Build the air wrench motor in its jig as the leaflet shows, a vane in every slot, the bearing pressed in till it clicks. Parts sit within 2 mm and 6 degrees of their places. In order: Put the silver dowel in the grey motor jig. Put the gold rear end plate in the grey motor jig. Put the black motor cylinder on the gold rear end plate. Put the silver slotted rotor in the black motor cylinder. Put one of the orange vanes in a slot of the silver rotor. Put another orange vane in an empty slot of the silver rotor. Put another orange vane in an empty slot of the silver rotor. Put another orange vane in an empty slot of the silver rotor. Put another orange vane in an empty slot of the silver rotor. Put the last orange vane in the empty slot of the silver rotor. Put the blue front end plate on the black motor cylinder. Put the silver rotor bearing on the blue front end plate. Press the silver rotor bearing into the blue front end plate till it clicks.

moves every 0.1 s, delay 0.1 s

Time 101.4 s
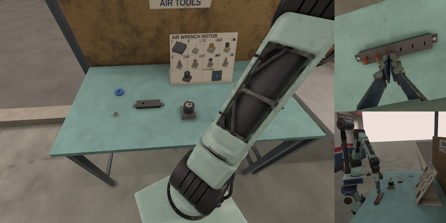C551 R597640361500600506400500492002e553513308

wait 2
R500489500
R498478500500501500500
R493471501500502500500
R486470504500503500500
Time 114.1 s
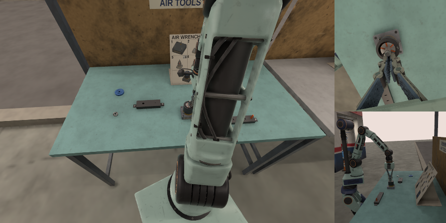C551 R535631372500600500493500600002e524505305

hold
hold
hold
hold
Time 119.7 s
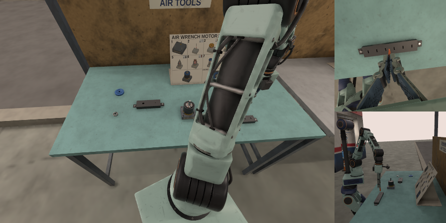C551 R588622361502600494597499525002e533509312

R450493504500491501500
R451493504500491501500
R451492505499490501500
R451492505499490500500
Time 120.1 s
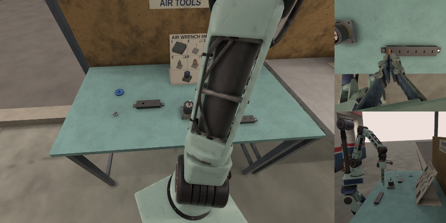C551 R566619363503600495592500538002e525504303

R449493505500491500500
R450493505500491501500
R453493505500491501500
R456494504499492501500
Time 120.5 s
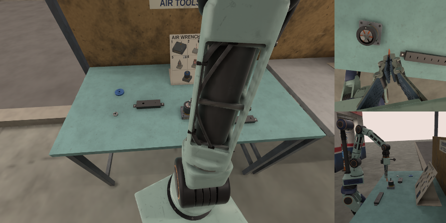C551 R547616365504600495587499550002e521502298

R465501503499494501500
R478507503500496501500
R490506501
R497502500
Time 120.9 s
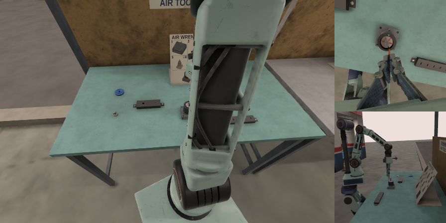C551 R533617366504600495582500557002e518502296

hold
R501500500500499500500
hold
hold
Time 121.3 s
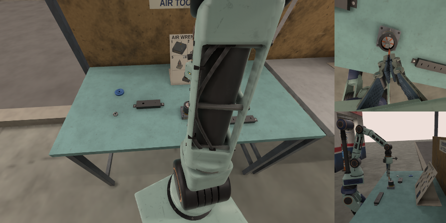C551 R533617366504600495582500557002e518502296

R498506501500501500500
R497512502500502500500
R498513502
R499509501
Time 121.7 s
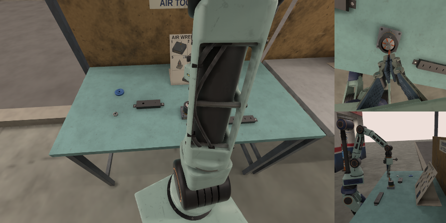C551 R533621367503600494583500556002e517502298

R500506500e504501502
R500505500
R501503499
hold
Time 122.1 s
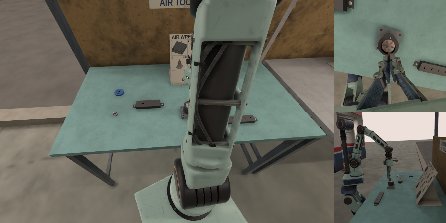C551 R532623367504600495583500556002e518503300

R500500500
hold
R500501500
R500505500501500501500
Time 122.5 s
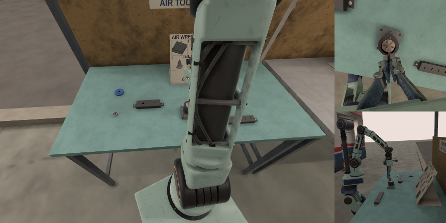C551 R533623367504600495583500556002e518503300

R501509500502500501500
R501511500503500501500
R501511500503500502500
R501510500
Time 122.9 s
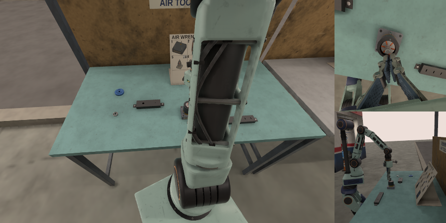C551 R533628367501600498583500556002e519503301

R501509499502499501500
R500506500
R500502500501500500514
R500500500500500500509
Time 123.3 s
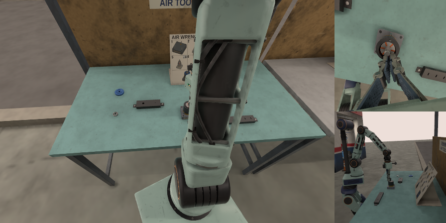C551 R533630367500600500582500557002e519503302

hold
hold
hold
hold
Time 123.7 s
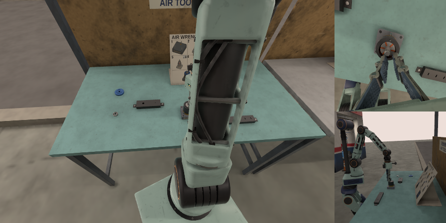C551 R533630366500600500582500557015e519503302

R500490500
R500479500500500501540
R499476499503500502540
R499480498506500504540
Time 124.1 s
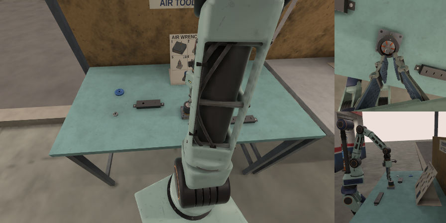C551 R533623366499600502582500557024e520501296

R498488496510500507540
R498495495512500509540
R499497495513500509535
R499498496512500508500
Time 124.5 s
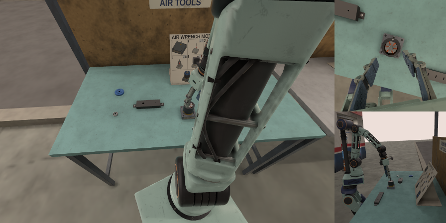C551 R532620365488598517582500557072e521499287

R500499498507500505500
hold
R500500501500500500500
hold
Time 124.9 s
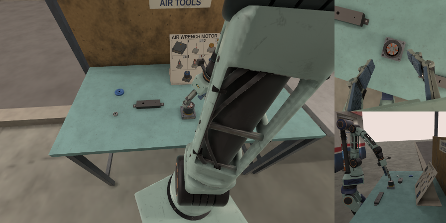C551 R532620364483595525582500557085e523498281

hold
R490497504499492499500
R479495509497482497500
R471499513496474496500
R466504515495469495500
